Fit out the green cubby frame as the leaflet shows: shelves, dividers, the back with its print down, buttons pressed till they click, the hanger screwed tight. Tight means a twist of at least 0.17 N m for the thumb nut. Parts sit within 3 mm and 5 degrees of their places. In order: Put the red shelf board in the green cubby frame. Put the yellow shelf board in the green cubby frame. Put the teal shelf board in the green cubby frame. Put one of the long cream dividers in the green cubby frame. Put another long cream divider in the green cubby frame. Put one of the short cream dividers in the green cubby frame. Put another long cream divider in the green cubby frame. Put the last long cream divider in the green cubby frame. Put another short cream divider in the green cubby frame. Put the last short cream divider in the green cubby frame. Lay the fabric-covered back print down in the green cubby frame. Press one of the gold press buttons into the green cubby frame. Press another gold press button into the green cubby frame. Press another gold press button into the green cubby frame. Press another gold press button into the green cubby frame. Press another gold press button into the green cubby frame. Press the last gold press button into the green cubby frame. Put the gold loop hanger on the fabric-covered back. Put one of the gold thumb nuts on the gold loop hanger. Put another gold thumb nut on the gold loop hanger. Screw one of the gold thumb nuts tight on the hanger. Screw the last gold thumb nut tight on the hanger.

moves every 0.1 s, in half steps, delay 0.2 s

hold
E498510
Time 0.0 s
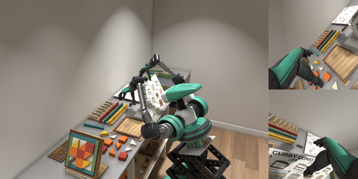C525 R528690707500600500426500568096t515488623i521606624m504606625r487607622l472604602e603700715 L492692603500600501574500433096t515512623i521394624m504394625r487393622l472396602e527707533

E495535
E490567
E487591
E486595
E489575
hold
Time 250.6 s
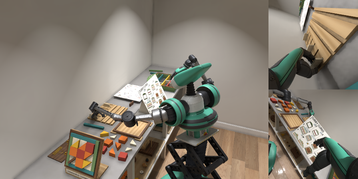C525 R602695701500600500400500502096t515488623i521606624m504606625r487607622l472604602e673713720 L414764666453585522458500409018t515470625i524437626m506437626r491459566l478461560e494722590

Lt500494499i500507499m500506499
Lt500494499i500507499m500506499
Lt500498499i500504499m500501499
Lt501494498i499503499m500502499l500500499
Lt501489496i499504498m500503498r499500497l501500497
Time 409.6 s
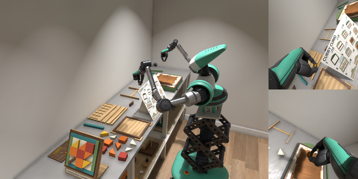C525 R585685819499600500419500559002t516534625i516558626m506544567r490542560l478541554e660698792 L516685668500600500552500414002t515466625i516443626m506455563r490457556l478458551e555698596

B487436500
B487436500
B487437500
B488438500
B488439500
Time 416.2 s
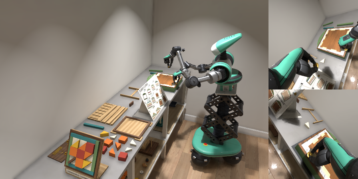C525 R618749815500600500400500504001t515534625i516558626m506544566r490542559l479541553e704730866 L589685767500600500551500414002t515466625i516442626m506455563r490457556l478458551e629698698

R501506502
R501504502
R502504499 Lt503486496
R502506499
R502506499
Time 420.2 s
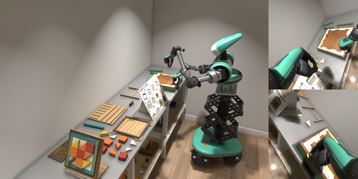C525 R618754815499600500400499504003t515532624i516557625m507545563r490543556l478542551e706732866 L589685767500600500551500414002t516465624i516442626m506455563r490457556l478458551e629698698

Rt500491500i498513501r500498504l500499503
Rt500492500i498514501m500499507r500497504l501497504
Rt500499500i498515501m500499504r500499505l501499505
R500508500t500503500i498512501m500500502r500500504
R500506500i498511502m500500502r500500504l501500503
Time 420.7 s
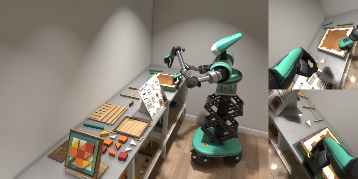C525 R618755815499600500400499504015t515523624i516563624m507544568r490540560l478539555e706732866 L589685767500600500551500414002t516465624i516442626m506455563r490457556l478458551e629698698

R501504502l500500502
R499502503r500500502l500500502
R499500503m499500502
R498498501i499504501
R500490500i500501501m500500502
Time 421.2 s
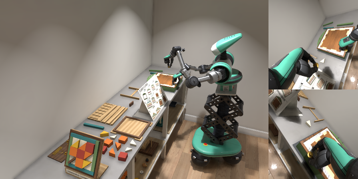C525 R618755815499600500400499504016t515527624i514571625m507544571r490540566l478539559e706732866 L589685767500600500551500414002t516465624i516442626m506455563r490457556l478458551e629698698

R500476500i500499501m500500502
R502456504i501495500m500500502
R505434511i501493499
R509420524 L504502505
R514414544500496500500 L510508515
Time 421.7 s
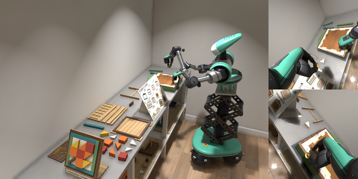C525 R619748815500600500400500504016t515527624i515572626m506543574r490541566l478539560e704731866 L589685767500600500551500414002t516465624i516442626m506455563r490457556l478458551e629698698

R520414559500492500500 L520518533500502500500
R524414568501492497500i500499500 L532532558500504500500
R525412570499492498500 L543544575500506500500
R524414573500494500500 L550550585500506500500
R524414573500494500500 L551550589500506500500
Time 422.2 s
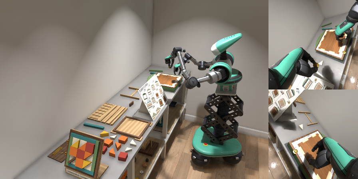C525 R623727828500600500400500499014t515527624i515567626m506543574r490541566l478539560e705723873 L593690776500600500550500413002t516465624i516442626m506455563r490457556l478458551e629700700

R525414570502494499500e513454532 L552550590500506500500
R525414570501492497500 L551550589
R525414570500492500500 L553552588502506499500
R523414571500492500500e514448524 L551552589502506499500
R523414571500494500500e521436530 L551550589500506500500
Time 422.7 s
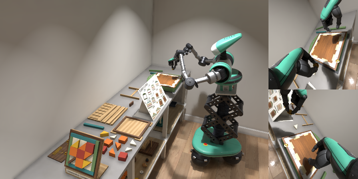C525 R629705846500600500400500493013t515527624i515567626m506543574r490541566l478539560e708712881 L606703798500600499546499411002t516465624i516442626m506455563r490457556l478458551e628707711

R525414570500494500500e522430527 L552550590500506500500
R525414570500494500500e522432523 L554552589
R525414570500494500500e519432517 L551550589503506501500
R523418567500494500500e518434514 L551550589503506501500
R519430558500494500500e512444507 L551552589502506499500
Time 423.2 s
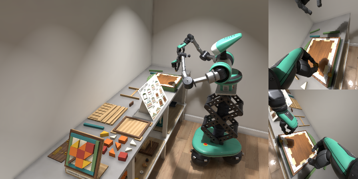C525 R635683864500600500401500487013t515527624i515567626m506543574r490541566l478539560e713697887 L619716821500600499541499409002t516465624i516442626m506455563r490457556l478458551e629712726

R514448542e513456505 L551550589500504500500
R510468526500498500500e511464504 L551550589501506502500
R505486511 L551550589503506501500
R502496504 L551552589502506499500
L547552584502506499500
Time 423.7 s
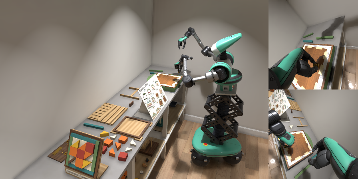C525 R639669876500600500401500484013t515527624i515567626m506543574r490541566l478539560e716684889 L632730844500600499536499407002t516465624i516442626m506455563r490457556l478458551e633716743

L542554573
L530554552e525508533
L517552532e510500515
L506540513501500502500e497496499
L501526502e495498494
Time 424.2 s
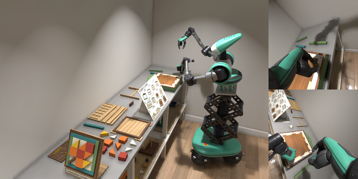C525 R639669876500600500401500484013t515527624i515567626m506543574r490541566l478539560e717683889 L642743862500600499533499406002t516465624i516442626m506455563r490457556l478458551e641718757

Le496500495
L500502500502500499500
hold
hold
hold
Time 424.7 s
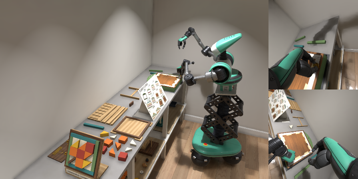C525 R639669876500600500401500484013t515527624i515567626m506543574r490541566l478539560e717683890 L643748863500600500533500406002t516465624i516442626m506455563r490457556l478458551e641718757

hold
hold
R499498498 L499500498
hold
L499498498
R502500499
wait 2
L500506500
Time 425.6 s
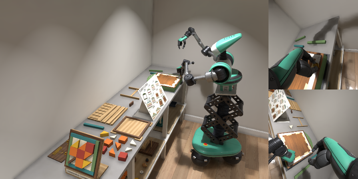C525 R639669876500600500401500484013t515527624i515567626m506543574r490541566l478539560e717683889 L643748863500600500533500406002t516465624i516442626m506455563r490457556l478458551e641718757

L499514498
L499522498
L499522498
L500514500
L500506500
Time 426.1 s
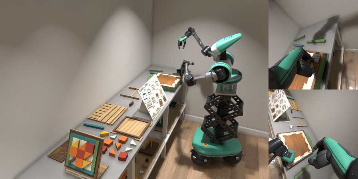C525 R639669876500600500401500484013t515527624i515567626m506543574r490541566l478539560e717683889 L642751863500600500533500406002t516465624i516442626m506455563r490457556l478458551e641719756

L502502499
L502504499
L500506500
L500506500
L500504500
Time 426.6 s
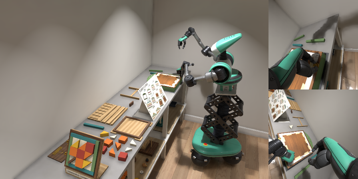C525 R639669876500600500401500484013t515527624i515567626m506543574r490541566l478539560e717683889 L642753863500600500533500406002t516465624i516442626m506455563r490457556l478458551e641720756

hold
hold
hold
L500504500
L500508500
L500510500
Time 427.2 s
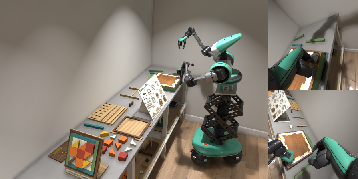C525 R639669876500600500401500484013t515527624i515567626m506543574r490541566l478539560e717683889 L642754863500600500533500406002t516466624i516442626m506455563r490457556l478458551e641720756

L500512500
L500516500
L500518500
hold
hold
